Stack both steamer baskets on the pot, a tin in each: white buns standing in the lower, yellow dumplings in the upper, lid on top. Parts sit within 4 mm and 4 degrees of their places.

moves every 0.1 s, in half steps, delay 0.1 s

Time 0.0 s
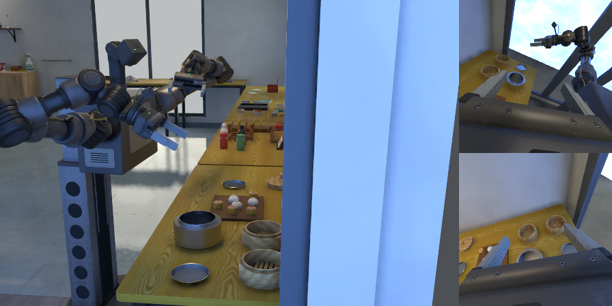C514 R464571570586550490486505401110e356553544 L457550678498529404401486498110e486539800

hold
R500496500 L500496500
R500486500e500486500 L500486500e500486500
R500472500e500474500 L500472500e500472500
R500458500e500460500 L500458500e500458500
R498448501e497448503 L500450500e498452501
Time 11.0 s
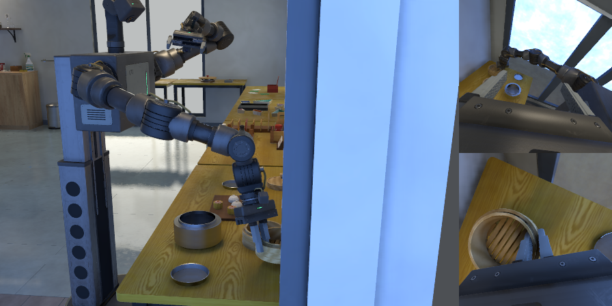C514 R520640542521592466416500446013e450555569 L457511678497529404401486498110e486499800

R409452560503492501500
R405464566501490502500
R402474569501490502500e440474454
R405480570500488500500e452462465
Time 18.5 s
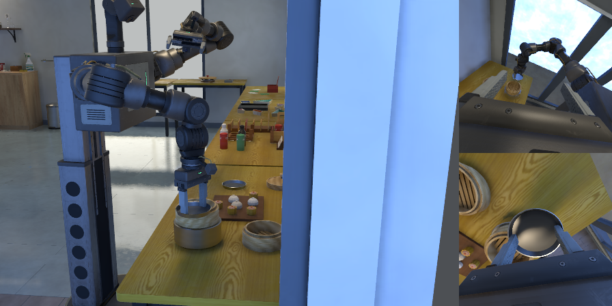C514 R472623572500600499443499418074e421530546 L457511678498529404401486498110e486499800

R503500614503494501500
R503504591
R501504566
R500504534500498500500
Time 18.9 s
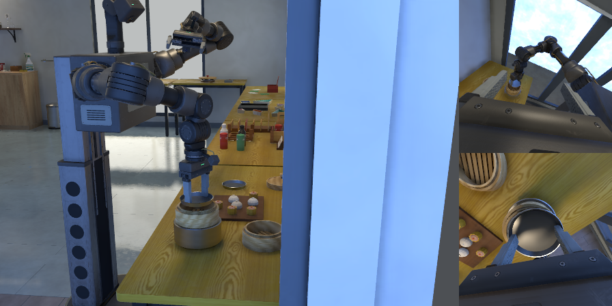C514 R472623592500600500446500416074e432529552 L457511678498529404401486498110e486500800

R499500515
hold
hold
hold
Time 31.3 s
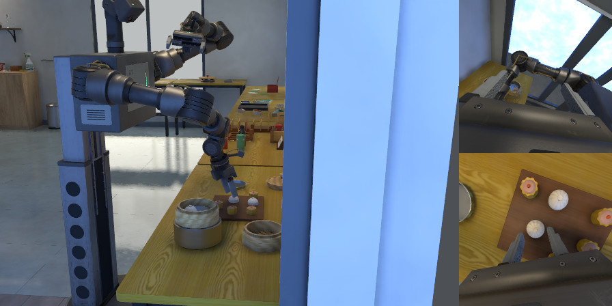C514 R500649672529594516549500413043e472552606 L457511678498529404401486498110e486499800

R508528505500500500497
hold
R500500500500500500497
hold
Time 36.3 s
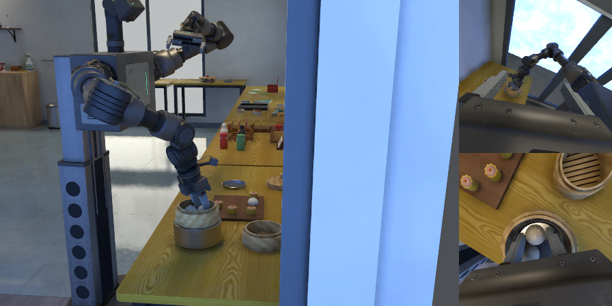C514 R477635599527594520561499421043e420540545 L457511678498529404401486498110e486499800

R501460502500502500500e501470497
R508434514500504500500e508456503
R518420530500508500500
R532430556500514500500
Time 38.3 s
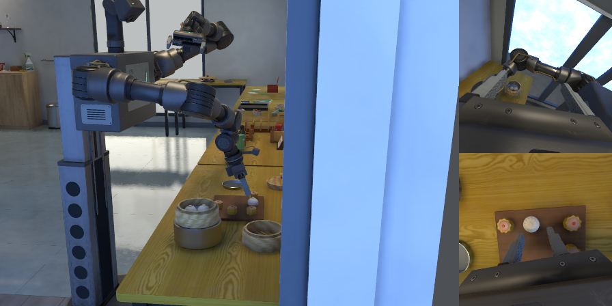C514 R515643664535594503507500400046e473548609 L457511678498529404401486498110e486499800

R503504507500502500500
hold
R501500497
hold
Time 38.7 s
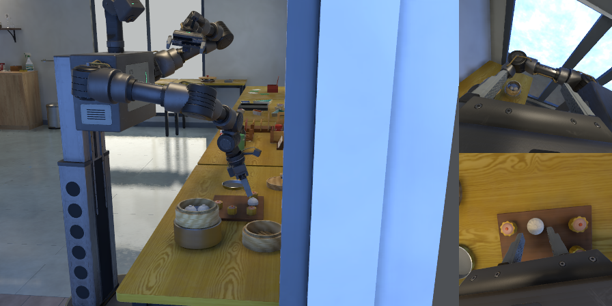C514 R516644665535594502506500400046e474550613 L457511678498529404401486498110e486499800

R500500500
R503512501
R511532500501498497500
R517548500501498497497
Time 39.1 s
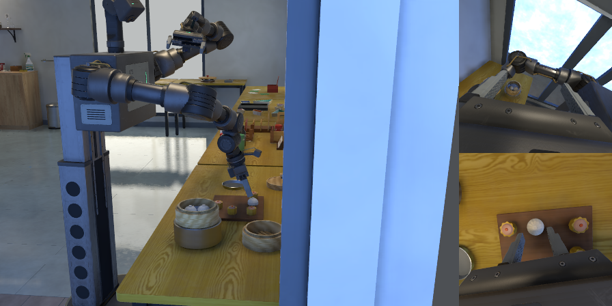C514 R517645665535594502506500400046e474550613 L457511678498529404401486498110e486499800

R518550502
R513536501
R507518502
hold
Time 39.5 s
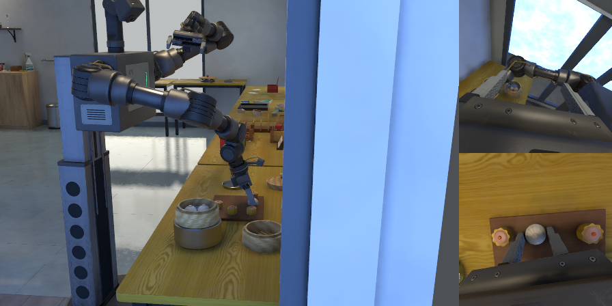C514 R520654666536593503507500400046e473556616 L457511678498529404401486498110e486499800

R500500500500500500496
hold
R500500500500500500497
hold
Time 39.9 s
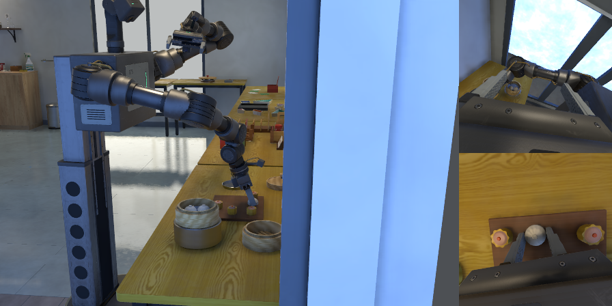C514 R520654666536593502507500400040e473557616 L457511678498529404401486498110e486499800

hold
R496490500500500500507
R493484498
R494484500
hold
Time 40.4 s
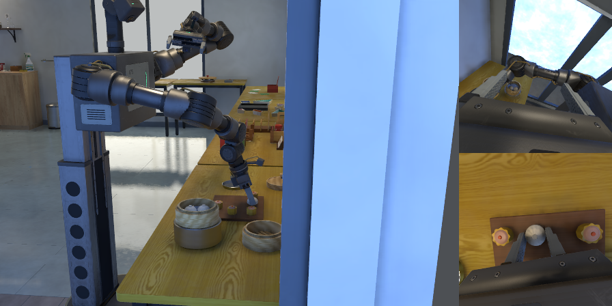C514 R519652666536593503507500400045e473556615 L457511678498529404401486498110e486499800

hold
hold
hold
hold
R502506499
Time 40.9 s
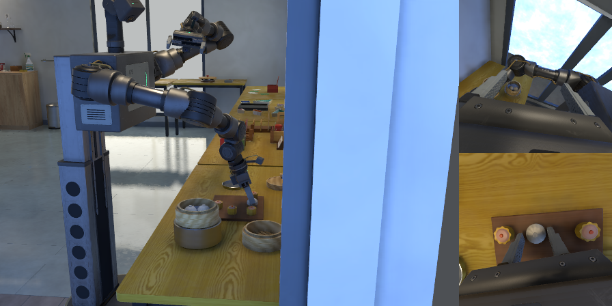C514 R519652666536593503507500400047e473555615 L457511678498529404401486498110e486499800

R504510499498502501497
R504512499
R502510499500500500496
hold
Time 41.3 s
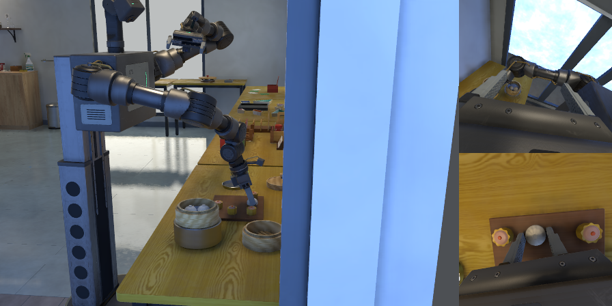C514 R520653666535594501506499400042e473556616 L457511678498529404401486498110e486499800

R500502500500500500497
hold
hold
R500500500
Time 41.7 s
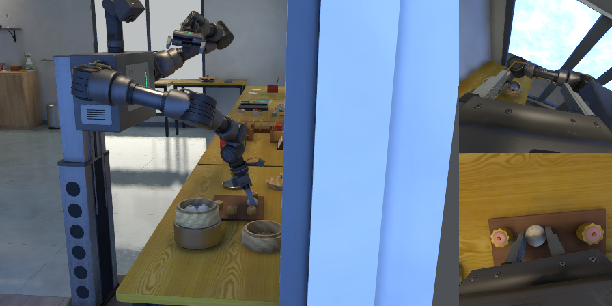C514 R520654666535594502506500400040e473557616 L457511678498529404401486498110e486499800

hold
hold
R496492500502500499507
R494484500
R496484500
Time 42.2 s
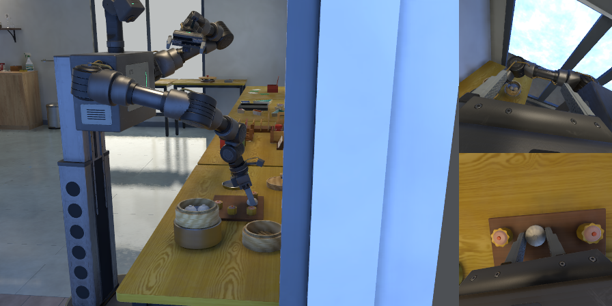C514 R519653666536593502506500400039e473557616 L457511678498529404401486498110e486499800

R497492499
R497500499500498500500
R500500500
hold
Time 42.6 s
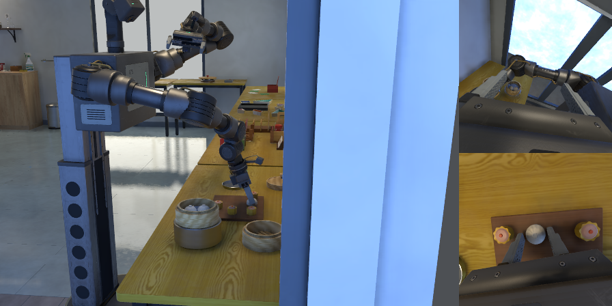C514 R519652666536593503507500400047e473555615 L457511678498529404401486498110e486499800

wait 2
R501504502
R503508501498502501497
R504512500
R504510500
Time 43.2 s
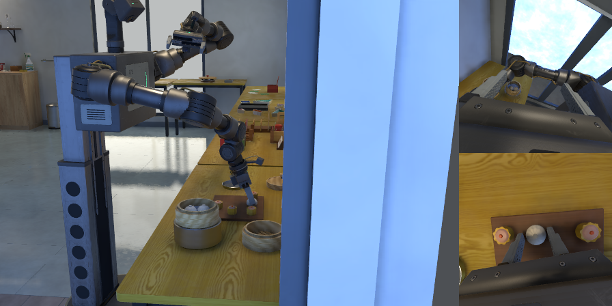C514 R519652666536593502507500400047e473556615 L457511678498529404401486498110e486499800

R502508499500500500497
hold
R498500501500500500497
R500500500
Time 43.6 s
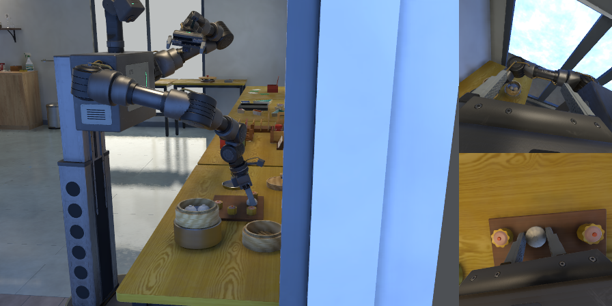C514 R520654666535594502506500400041e473557616 L457511678498529404401486498110e486499800

R500500500
hold
hold
R500480500
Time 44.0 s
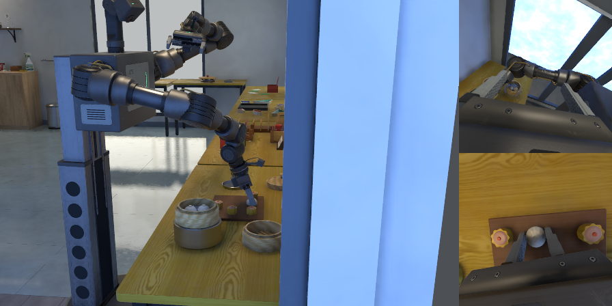C514 R520654666535594502506499400038e473557616 L457511678498529404401486498110e486499800

R497458497e505466492
R492430484500508500500e505444474
R481418467500518500500
R471422447500530500500
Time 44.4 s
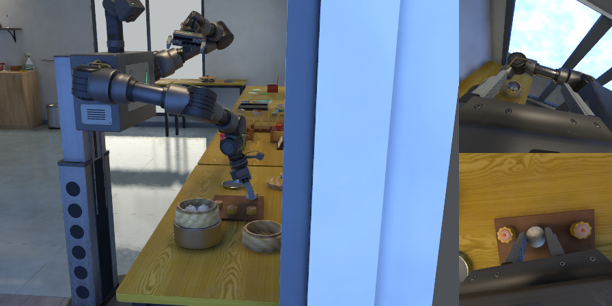C514 R519645664535594501503500400038e474552614 L457511678498529404401486498110e486499800

R462438433500536500500
R456454425501540502500
R456464423501542502500e488468451
R456470423500544500500e491456460
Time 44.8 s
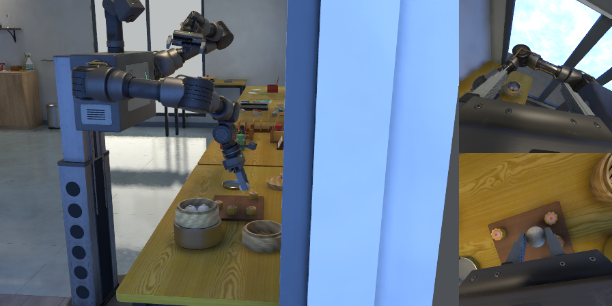C514 R511633651535594493480500402038e473543605 L457511678498529404401486498110e486499800

R456472423498544501500e493442475
R454474423498542501500e491438478
R454476425499542503500e490442478
R454478423501542502500e486448473
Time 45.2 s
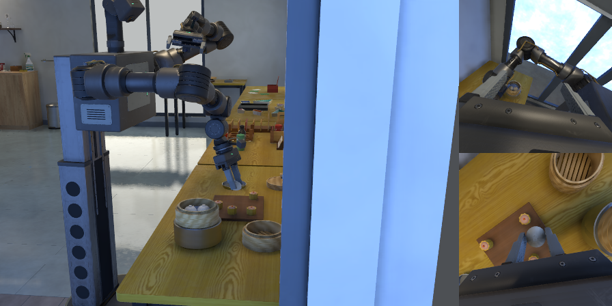C514 R503628637532593484454500411038e471534598 L457511678498529404401486498110e486499800

R456480423501544502500e481456467
R454482423500542500500
R453484426498542501500e480474465
R453484426498542501500e480466469
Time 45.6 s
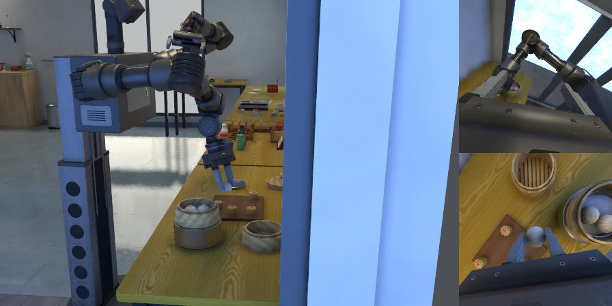C514 R494625622525594476431500428038e467526592 L457511678498529404401486498110e486500800

R454488425500542500500e476468466
R452492424501542502500
R454490425501542502500
R453494426499540503500
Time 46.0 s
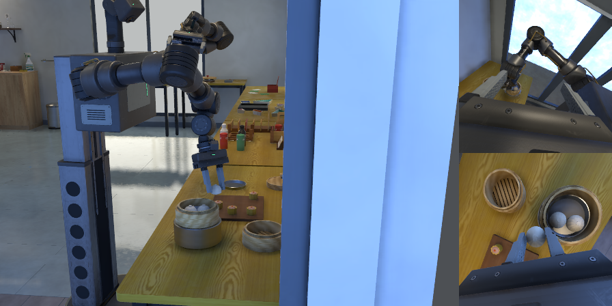C514 R486622608518594470413500450038e462520584 L457511678498529404401486498110e486499800

R453496428498540501500
R455500432500540500500
R459500437500538500500
R468502450500530500500
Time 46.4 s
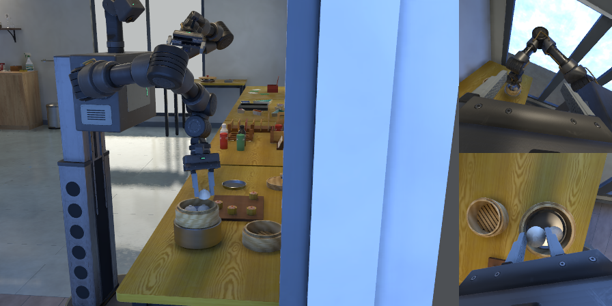C514 R477622594509594466403500475038e456520575 L457511678498529404401486498110e486499800

R478502465498520501500
R487502482
hold
R498500501500500500500
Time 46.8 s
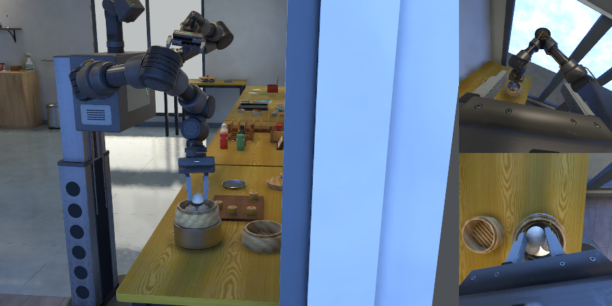C514 R473622588504594465401499487038e451521569 L457511678498529404401486498110e486499800

hold
hold
R501508497
R502518495500502500500e506508504
R502532495
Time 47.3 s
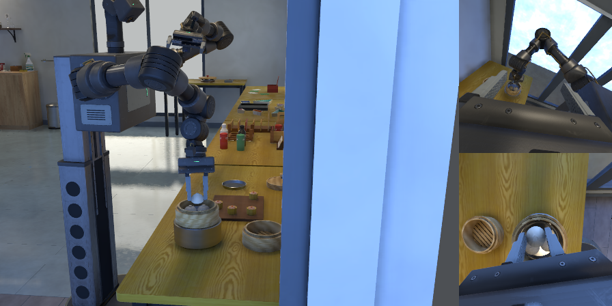C514 R473623588504594465401500487038e451521569 L457511678498529404401486498110e486499800

R503540497
R499544498
R500540500
R498534501
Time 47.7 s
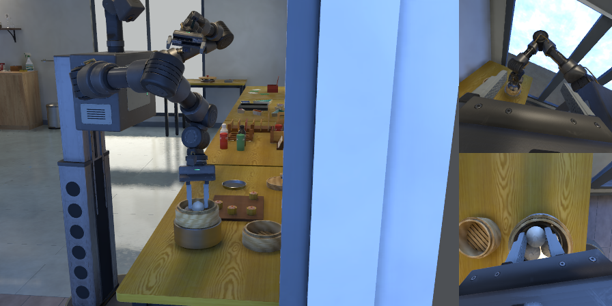C514 R473630587504594465401499488038e453526570 L457511678498529404401486498110e486499800

R498524501
R501514502
R501504502500500500505
hold
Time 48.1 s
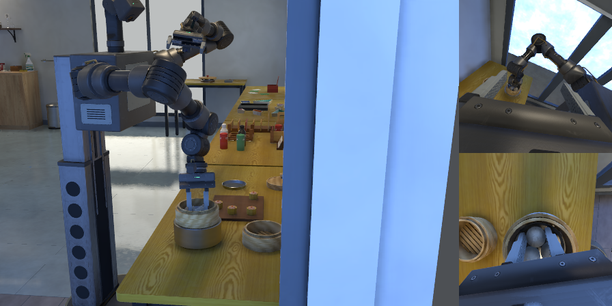C514 R473635587504594465401499488038e453530570 L457511678498529404401486498110e486499800

hold
hold
R500500500
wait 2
R500480500
R502456499500498500500
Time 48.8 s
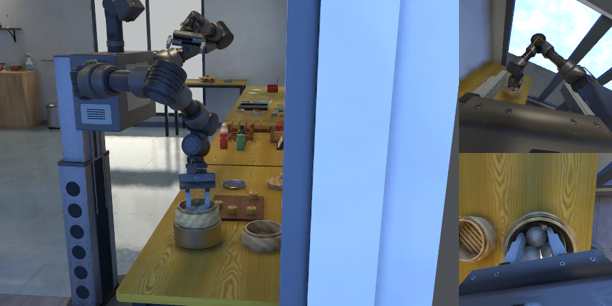C514 R473635588504594465401499488043e454530570 L457511678498529404401486498110e486499800

R514428497500492500500
R525416493500484500500
R547430489500474500500e483446496
R561462485500464500493e488468496
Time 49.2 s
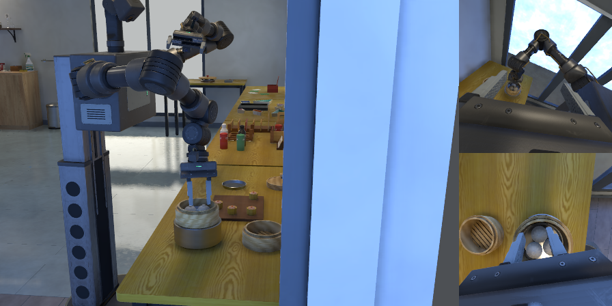C514 R475624587506594465402500483043e451522569 L457511678498529404401486498110e486499800

R571500484497458499500e497496499
R573524485499458498500
R575542484499458498500
R573550485499458498500e499558487
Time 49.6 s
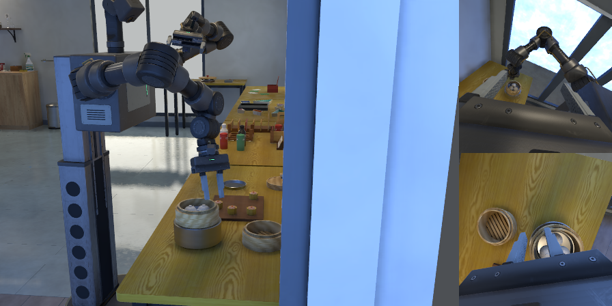C514 R488621584514593467409500459036e450519568 L457511678498529404401486498110e486499800

R572556486499456498500e495576482
R570560486499458498500e497576486
R569560484499460498500e501558497
R565560486499462498500e508546505
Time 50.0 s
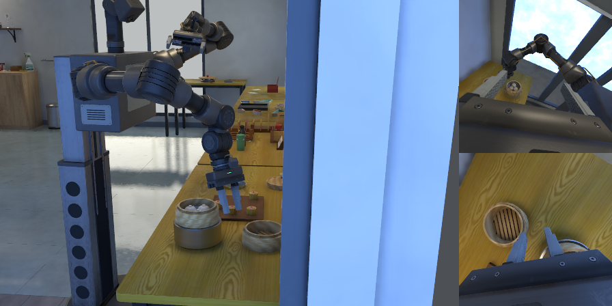C514 R502631582523593473424499435036e450531566 L457511678498529404401486498110e486499800

R552550491501468497500e507534508 Le499502498
R536534495501478497500e504524505
R518518497501488497500
hold
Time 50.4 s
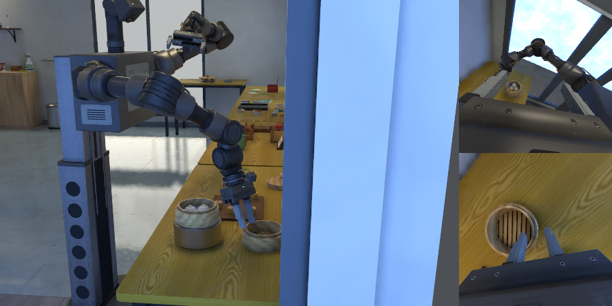C514 R512640580529593478439500421036e451538567 L457511678498529404401486498110e486499800

hold
hold
hold
R505512496
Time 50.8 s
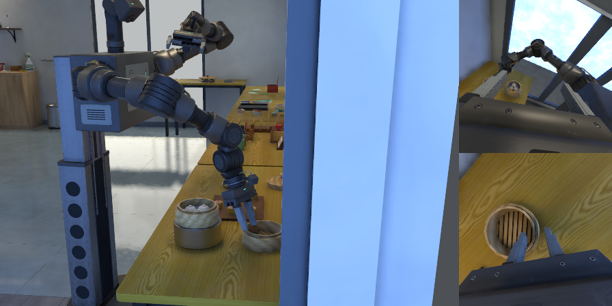C514 R513641579530593479441501419036e451539567 L457511678498529404401486498110e486499800

R508526493498502501500
R514544491
R515550490
R514546491
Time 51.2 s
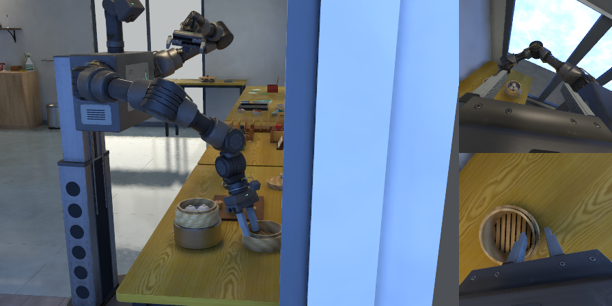C514 R515647578529593478440500420036e453542569 L457511678498529404401486498110e486499800

R510534492
R505518496
hold
hold
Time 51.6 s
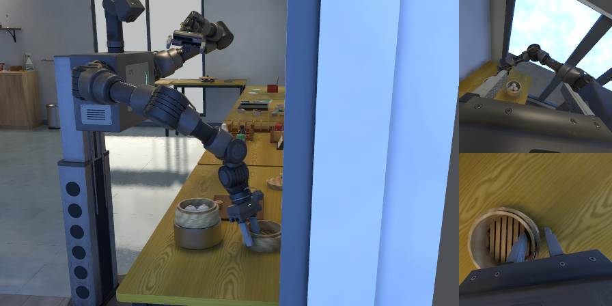C514 R517653577529593478440500420036e454547571 L457511678498529404401486498110e486499800

R500500500500500500464
hold
hold
hold
hold
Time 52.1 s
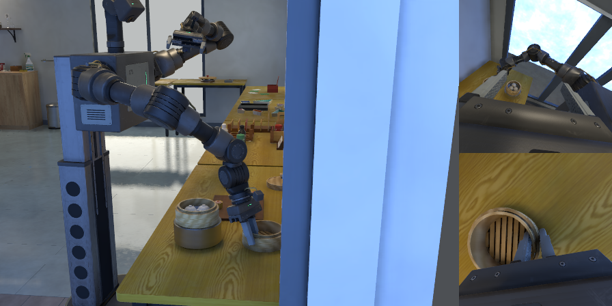C514 R517653577529593478440500420014e454548571 L457511678498529404401486498110e486499800

hold
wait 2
R500478500
R498454501
R498420501
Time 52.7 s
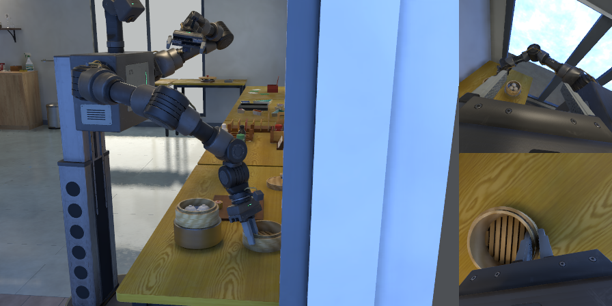C514 R517652577529593478440499420014e454547571 L457511678498529404401486498110e486499800

R492398501
R484384502
R469382503500498500500
R444398504
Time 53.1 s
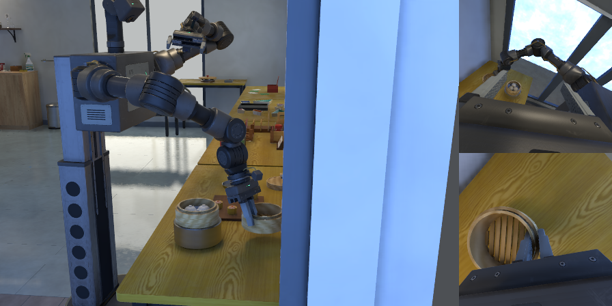C514 R515634577529593478440500420014e451536567 L457511678497529404401486498110e486499800

R419418507500496500500
R394446508
R379472509501496502500e430478450
R376490511501496502500e434488457
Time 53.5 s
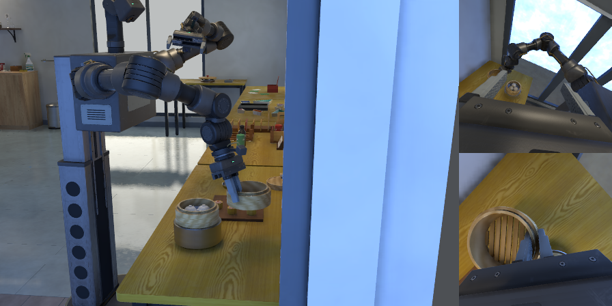C514 R502618578530593478442500418014e440525558 L457511678497529404401486498110e486499800

R376498511501494502500e433494459
R380502511e436502462
R387506511501496502500e443506468
R407506510e454508475
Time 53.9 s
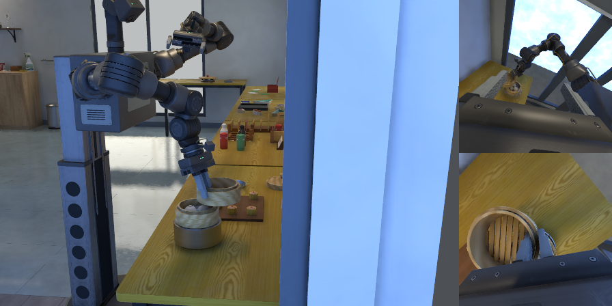C514 R479617580531593479445500417014e427524550 L457511678497529404401486498110e486499800

R436506507500498500500e471506485
R467502504
hold
R498500501
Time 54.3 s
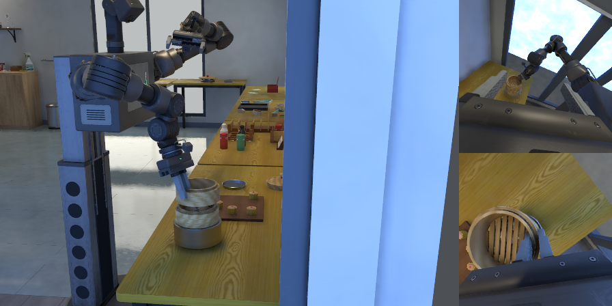C514 R465618581531593479446499416014e421525547 L457511678498529404401486498110e486500800

hold
R500500500502500499500
hold
hold
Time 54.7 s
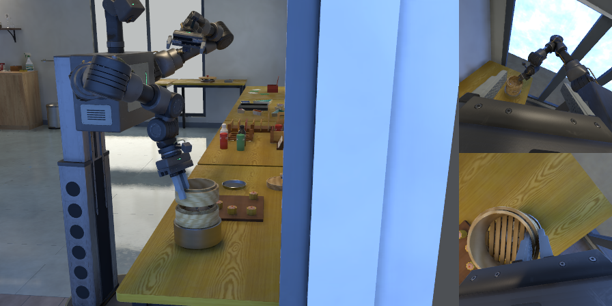C514 R465618581531593480446499416014e421525546 L457511678498529404401486498110e486499800

hold
R499510503500498500500
R497522503
R497526503
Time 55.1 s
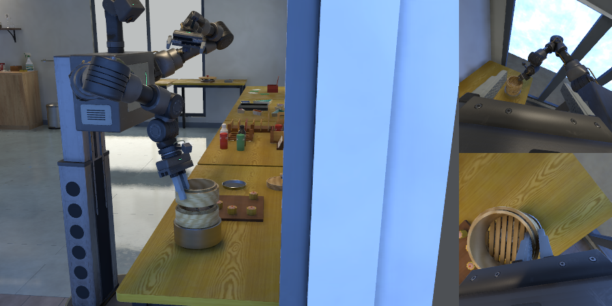C514 R465619581531593480446500416014e421525546 L457511678498529404401486498110e486499800

R500522500
R500518500500500500500
R500516500
R498510501
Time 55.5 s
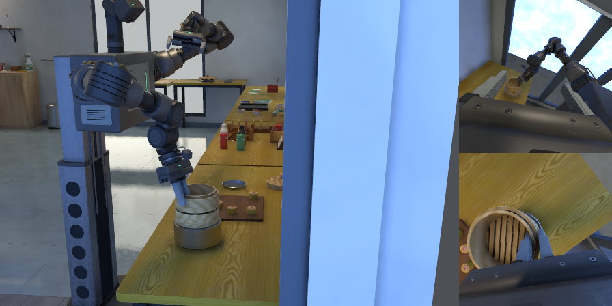C514 R464623581531593480447499415014e422528546 L457511678498529404401486498110e486499800

hold
hold
hold
R500500500500500500520
hold
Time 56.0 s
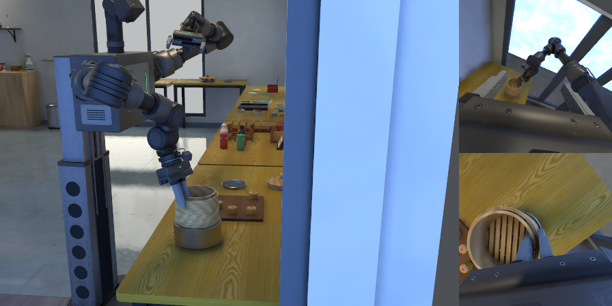C514 R464624581531593480447499415014e422529546 L457511678498529404401486498110e486499800

hold
hold
hold
hold
R500490500
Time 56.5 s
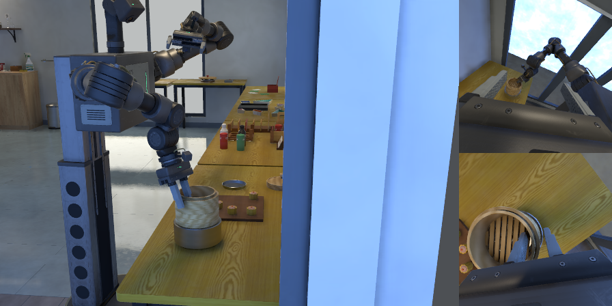C514 R464624581531593480447499415034e422529546 L457511678498529404401486498110e486499800

R500474500
R504450499500498500500
R507426497501494502500
R518418491502486506500e467448493
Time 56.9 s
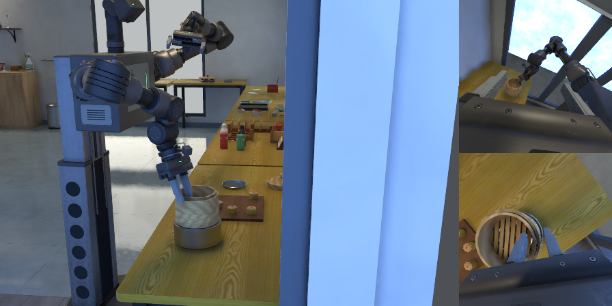C514 R465618581531593480447500415034e421527546 L457511678498529404401486498110e486499800

R528428483505478509500e460460492
R532450482505476509500e464474490
R526472484505480507500
R517486489501488504500
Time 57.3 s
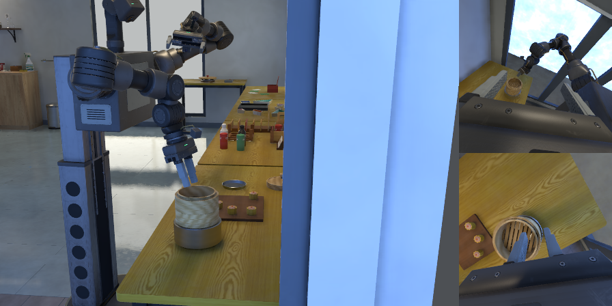C514 R470606578528595487459500409034e414519544 L457511678498529404401486498110e486499800

R509494495501494502500
hold
hold
hold
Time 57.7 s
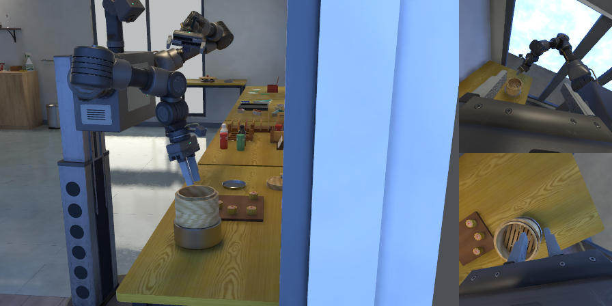C514 R471604577528595489463500407034e413519544 L457511678498529404401486498110e486499800

B500500499
B500500493
B500500480
R498500501 B500500464
R497500497 L499500496 B500500450
